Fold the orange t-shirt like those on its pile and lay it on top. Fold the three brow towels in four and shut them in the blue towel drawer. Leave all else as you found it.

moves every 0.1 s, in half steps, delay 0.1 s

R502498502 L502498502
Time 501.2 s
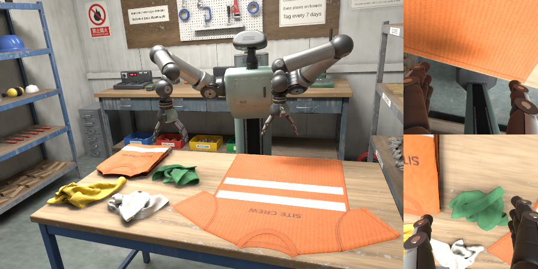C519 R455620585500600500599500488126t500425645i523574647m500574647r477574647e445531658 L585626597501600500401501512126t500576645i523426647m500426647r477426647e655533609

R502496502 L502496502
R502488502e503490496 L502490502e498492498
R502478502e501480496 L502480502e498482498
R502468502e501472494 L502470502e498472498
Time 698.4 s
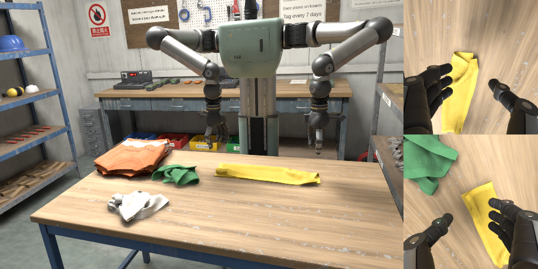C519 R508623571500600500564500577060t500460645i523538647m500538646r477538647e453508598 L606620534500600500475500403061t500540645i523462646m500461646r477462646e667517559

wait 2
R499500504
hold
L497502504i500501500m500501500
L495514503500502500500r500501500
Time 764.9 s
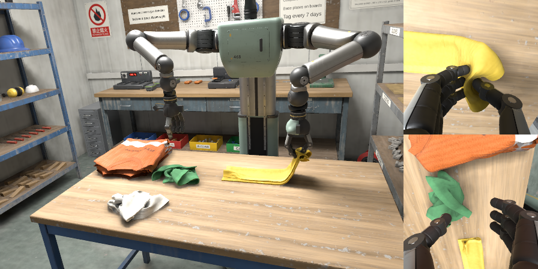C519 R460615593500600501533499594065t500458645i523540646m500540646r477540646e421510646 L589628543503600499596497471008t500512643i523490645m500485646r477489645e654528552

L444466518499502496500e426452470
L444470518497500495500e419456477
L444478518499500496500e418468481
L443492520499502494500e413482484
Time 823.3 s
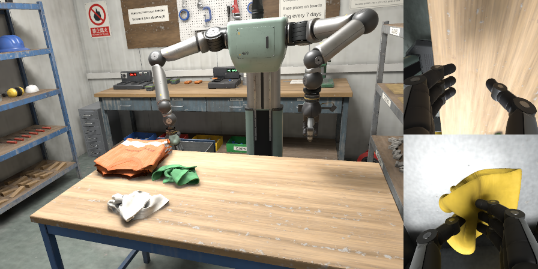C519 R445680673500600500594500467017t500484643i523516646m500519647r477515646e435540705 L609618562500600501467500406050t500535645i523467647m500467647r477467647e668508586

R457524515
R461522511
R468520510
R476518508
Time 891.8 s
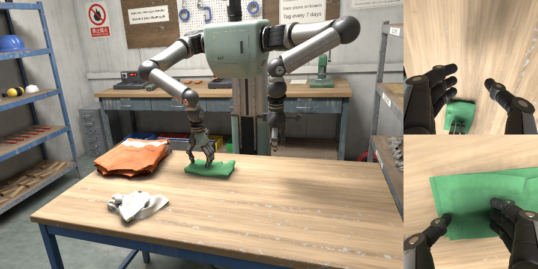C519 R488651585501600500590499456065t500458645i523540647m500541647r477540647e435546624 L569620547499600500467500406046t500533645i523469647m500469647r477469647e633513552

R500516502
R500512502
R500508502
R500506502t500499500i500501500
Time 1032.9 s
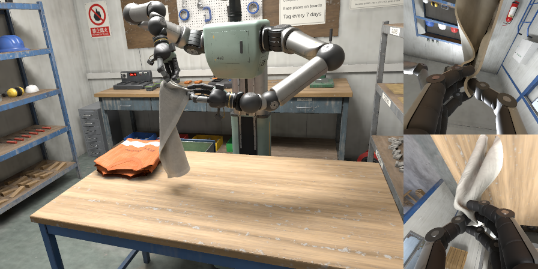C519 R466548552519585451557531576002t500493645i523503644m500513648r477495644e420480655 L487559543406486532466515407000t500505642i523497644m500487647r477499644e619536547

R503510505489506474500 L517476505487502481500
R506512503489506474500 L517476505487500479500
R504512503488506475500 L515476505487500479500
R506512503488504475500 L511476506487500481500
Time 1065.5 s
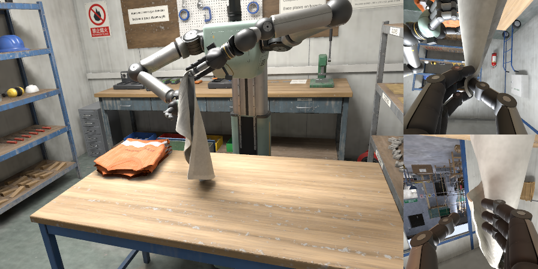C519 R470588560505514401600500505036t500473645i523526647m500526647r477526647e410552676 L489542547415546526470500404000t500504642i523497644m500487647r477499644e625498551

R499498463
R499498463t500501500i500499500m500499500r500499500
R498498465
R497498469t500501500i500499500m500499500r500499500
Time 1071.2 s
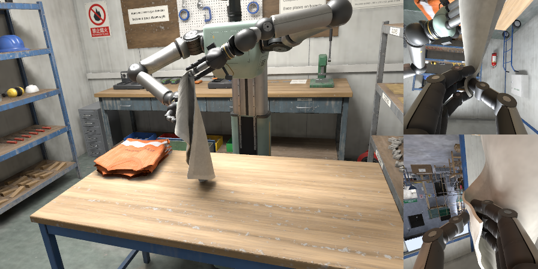C519 R470587546505514401600500505002t500489645i523508647m500509647r477507647e412552665 L490542547415546526470500404000t500504642i523497644m500487647r477499644e625498551

Rt500507499i500494500m500493499r500494500
Rt500505498i500498499m500495498r500498499
Rt500512495i500495498m500491496r500495498
Rt500518491i500493496m500487494r500492496
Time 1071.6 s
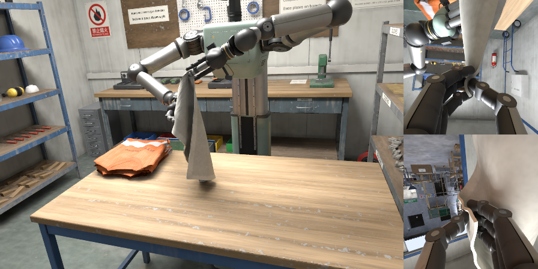C519 R470587547505514401600500505001t500490647i523502647m500509649r477502647e412552665 L490542547415546526470500404000t500504642i523497644m500487647r477499644e625498551

Rt500520490i500492497m500485494r500491496
hold
Ri500497499
hold
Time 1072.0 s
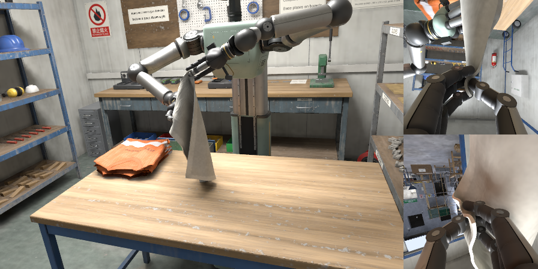C519 R470587547505514401600500505000t500493646i523495643m500510649r477498645e412552665 L490542547415546526470500404000t500504642i523497644m500487647r477499644e625498551

hold
hold
hold
hold
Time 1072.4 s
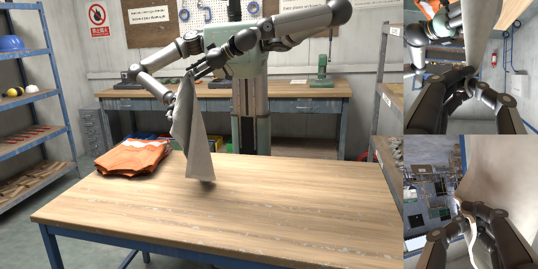C519 R470587547505514401600500505000t500493646i523495643m500511649r477498645e412552665 L490542547415546526470500404000t500504642i523497644m500487647r477499644e625498551

hold
hold
hold
hold
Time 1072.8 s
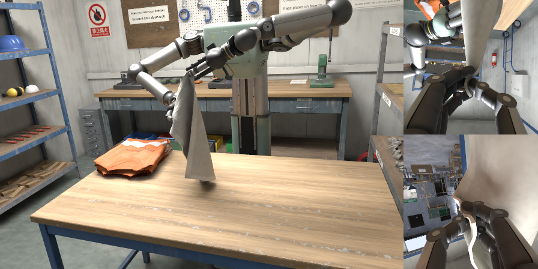C519 R470587547505514401600500505000t500493646i523495643m500511649r477498645e412552665 L490542547415546526470500404000t500504642i523497644m500487647r477499644e625498551

hold
hold
hold
hold
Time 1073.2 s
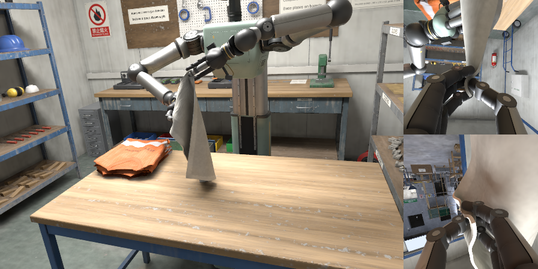C519 R470587547505514401600500505000t500493646i523495643m500511649r477498645e412552665 L490542547415546526470500404000t500504642i523497644m500487647r477499644e625498551

hold
R497494504507498507500 L504496501494500497500
R495488507514494515500 L506496499491498492500e493476505
R490482510515492517500 L508496499489498492500
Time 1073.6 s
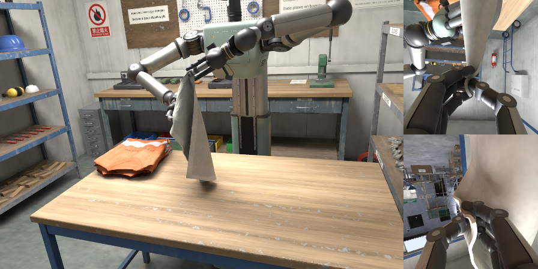C519 R470587547506516401600502506000t500493646i523495643m500511649r477498645e411550665 L490542547416547526470499405000t500504642i523497644m500487647r477499644e625497551

R490482512515492517500 L508496499489498492500
R488480512515492517500e484446511 L509494497491498492500
R488478512516492515500e486446512 L511496496491498492500
R487476514516492515500e487448516 L511496496489498492500
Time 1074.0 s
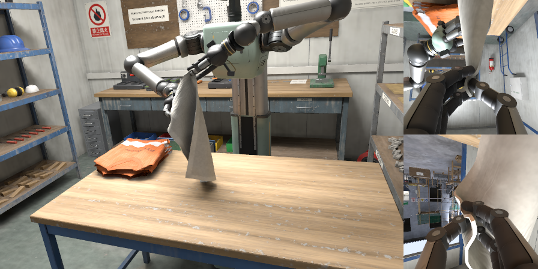C519 R468584549508528404598514513000t500494645i523495643m500511649r477497645e407540669 L491541546418554521472494404000t500504642i523497644m500487647r477499644e625492553

R485476516515492517500e489450514 L513494496489498492500
R485474516515492517500e492448509 L513492496489498492500
R485474516515492517500 L513494496489496492500
R489472514515490517500 L513494496489496492500
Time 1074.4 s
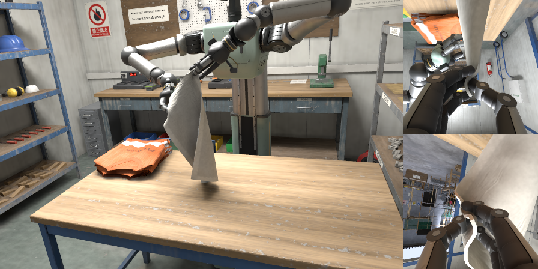C519 R464579551510539409595524520000t500494645i523495643m500511649r477497645e405529672 L494541544422560515472488405000t500504642i523497644m500487647r477499644e625489554

R489474514517492517500 L513498494489498492500
R490474512517492517500 L513496494489498492500
R492472511515492517500 L513496494489498492500
R494472511516492515500 L511494496489498492500
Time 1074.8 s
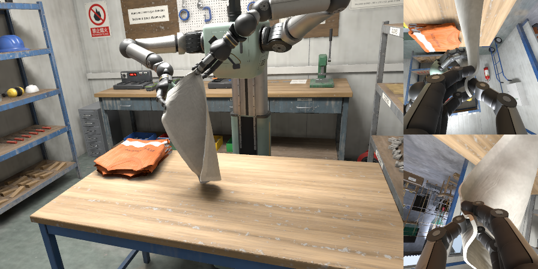C519 R462574554510551414590533530000t500494645i523495643m500511649r477496645e404519673 L496540542425566508474482405000t500504642i523497644m500487647r477499644e625485556

R498472512515492517500 L511494498491498492500
R500470510515492517500 L511494498491498492500
R503470509517492517500 L511496496489498492500
R501466508517492517500 L511496496489498492500
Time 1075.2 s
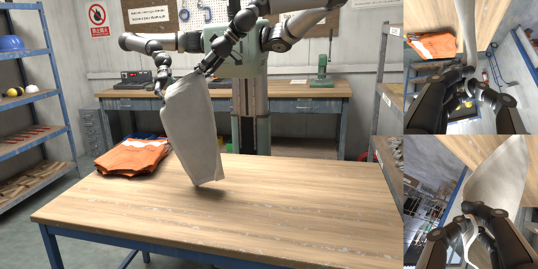C519 R461568556508561421583540539000t500495645i523495643m500511649r477496644e405510670 L499540541429570503474477406000t500504642i523497644m500487647r477499644e624482557

R503462509515494517500 L511496496489496492500
R503460509515494517500e519446471 L511496498489498492500
R502460511515492517500e521446475 L511494498489498492500
R502458511515492517500 L511494496489498492500
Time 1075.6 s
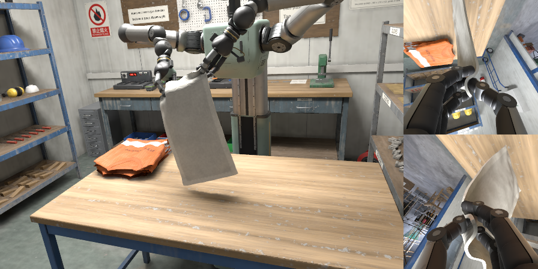C519 R460561558504570429575545549000t500495645i523495643m500511649r477496644e409500665 L501539539433574496474471408000t500504642i523497644m500487647r477499644e623479559

R503458509515492517500 L511496496489498492500
R503460509515492517500 L511496496489498492500
R503462509515492517500 L509496497489496492500
R503462507515492517500 L509496497489496492500
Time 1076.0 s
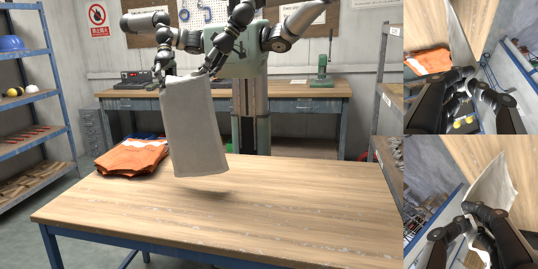C519 R460552560499578438566548558000t500495645i523495643m500511649r477496644e413489660 L503539538438578489473466410000t500504642i523497644m500487647r477499644e622475560

R501466506515492517500 L508496499491498492500
R501470506515494517500 L508498499492498490500
R503472507515494517500e538450479 L506496499489498492500e482476511
R503478505515492517500e546440484 L504496501489498492500
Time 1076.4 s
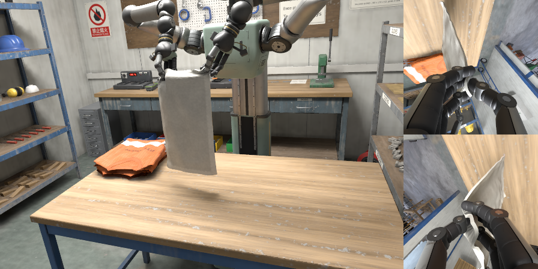C519 R460545561492584447556548567000t500495645i523495643m500511649r477496644e419481655 L505539537443580482473461412000t500504642i523498643m500487647r477499644e620472562

R503482505514492515500e543448485 L504496503489498492500
R501490504508496510500e526472489
hold
hold
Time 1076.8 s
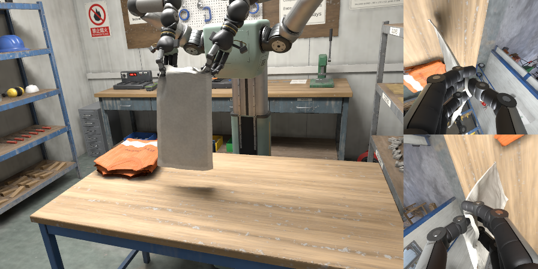C519 R461542561485588454547547575000t500495645i523495643m500512649r477496644e428470653 L506538536448582476472457414000t500504642i523499643m500487647r477499644e617467564

hold
hold
hold
hold
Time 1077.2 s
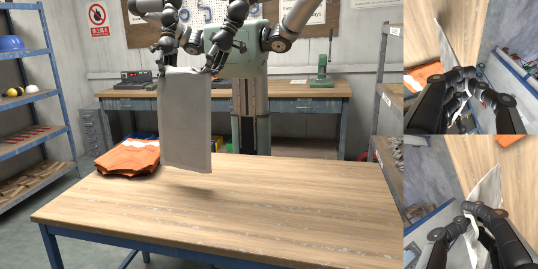C519 R460542561485588455547547575000t500495645i523495643m500512649r477496644e428470653 L505538536448582476472457414000t500504642i523499643m500487647r477499644e617468564

hold
hold
hold
hold
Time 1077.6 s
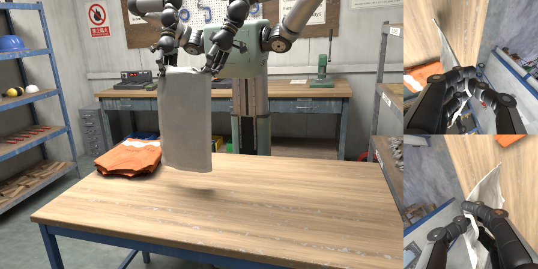C519 R461542561485588454547547575000t500495645i523495643m500512649r477496644e428470653 L505538536448582476472457414000t500504642i523499643m500487647r477499644e617468564

hold
hold
hold
hold
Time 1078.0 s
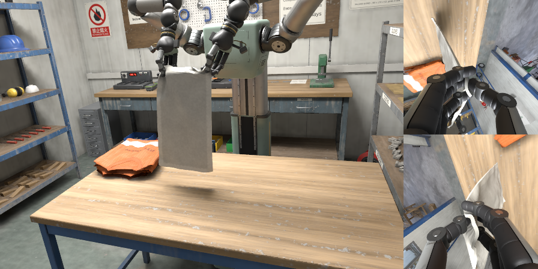C519 R461542561485588454548547575000t500495645i523495643m500512649r477496644e428470653 L505538536448582476472457414000t500504642i523499643m500487647r477499644e617468564

hold
hold
hold
hold
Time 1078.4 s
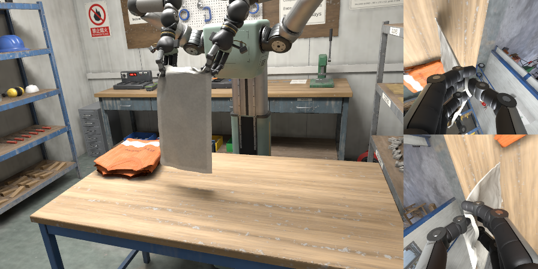C519 R461542561485588454548547575000t500495645i523495643m500512649r477496644e428470653 L505538536448582476472457414000t500504642i523499643m500487647r477499644e617468564

hold
hold
hold
hold
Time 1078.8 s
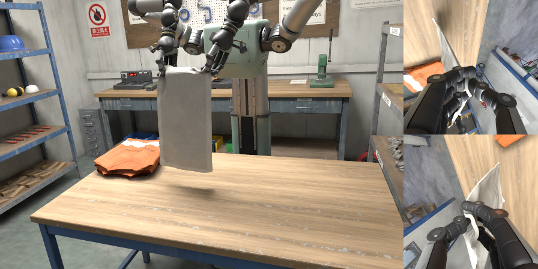C519 R461542561485588454548547575000t500495645i523495643m500512649r477496644e428470653 L505538536448582476472457414000t500504642i523499643m500487647r477499644e617468564

hold
hold
hold
hold
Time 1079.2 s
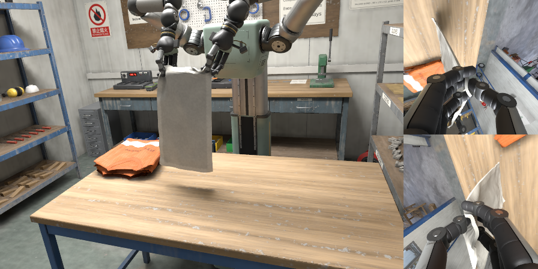C519 R461542561485588454548547575000t500495645i523495643m500512649r477496644e428470653 L505538536448582476472457414000t500504642i523499643m500487647r477499644e617468564

hold
hold
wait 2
R500502500 L500502500
R499508496 L497506495
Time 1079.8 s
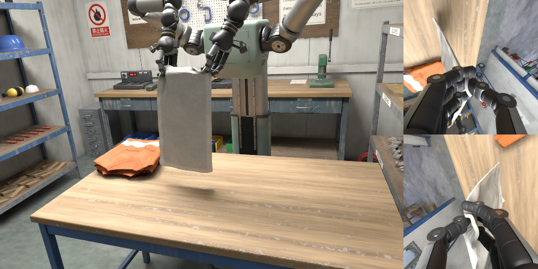C519 R461542561485588454548547575000t500495645i523495643m500512649r477496644e428470653 L505538536448582476472457414000t500504642i523499643m500487647r477499644e617468564

R496512491 L496508491498498502500
R494514487498500502500 L494508489
R494516487 L494510489
R494520487 L494510487498500500500
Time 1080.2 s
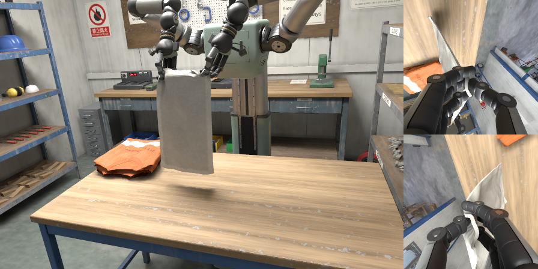C519 R460545558485587454547548574000t500495645i523495643m500512649r477496644e428472651 L504540533447581475473456414000t500504642i523499643m500487647r477499644e616468563

R494520487498500502500 L492512486
R494520487 L492512488498500502500
R494522489 L494514491
R496522491 L496514491
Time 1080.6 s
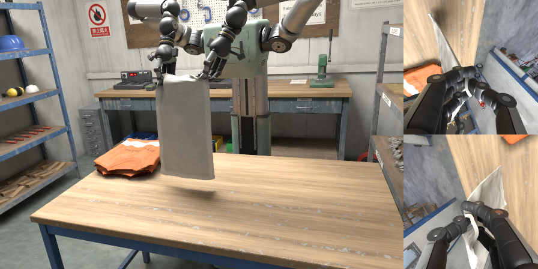C519 R458550555484587453547548574000t500495645i523495643m500512649r477496644e427474648 L502543530447581474473455415000t500504642i523499643m500487647r477499644e614470561

R497520493498500502500 L497516493498498502500
R498522498 L498516498
R503522505500500498500 L501516504500500498500
R504520509503500496500 L504518511501502494500
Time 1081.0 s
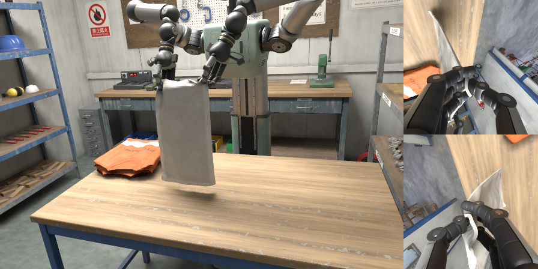C519 R457555553484587453547549574000t500495645i523495643m500512649r477496644e427477646 L502547528447580473474454415000t500504642i523499643m500487647r477499644e613472559

R507520516505500497500 L509520518501502492500
R510522522505500497500e501504496 L510522522503502492500
R514524525505500497500 L512524525503502492500
R515524527505498497500 L516526525503502492500
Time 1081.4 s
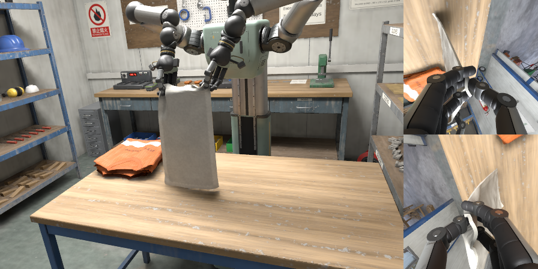C519 R459560557486588456548545575000t500495645i523495643m500512649r477496644e426479645 L503552532451584475470457415000t500504642i523499643m500487647r477499644e611472559

R515528529507498497500 L515528527503504492500e492500499
R515530529509500496500 L515530529506504491500e490498498
R516532533511500494500 L518530534506504489500
R520532536511498494500 L520532536508502489500
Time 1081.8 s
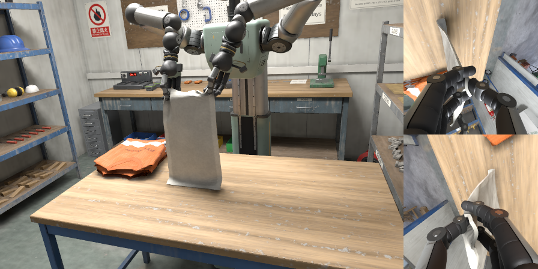C519 R463567562489591461549540578000t500495645i523495643m500512649r477496644e425481645 L507559538456587479466462414000t500504642i523499643m500487647r477499644e610472559

R521534540509498494500 L521534540508502489500
R523536543509498494500 L523536543506504489500
R525536543511498494500 L524536545506504491500
R525536543511500496500 L524536545508502491500e489504496
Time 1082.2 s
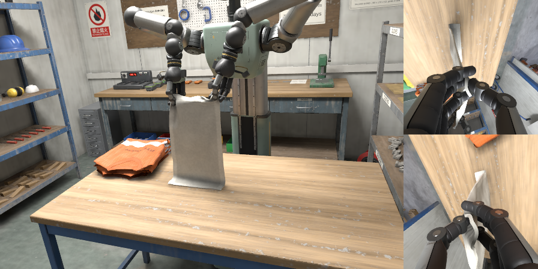C519 R467575571494594468549531581000t500495645i523495643m500512649r477496644e423484645 L511567546462591485461470413000t500504642i523499643m500487647r477499644e608473558

R526538545509500496500 L525538543508502489500
R524538545509498494500e497514495 L525538543506504489500
R523536543509498494500 L524536545506504489500
R523536543511498494500 L522536545508504489500e486520485
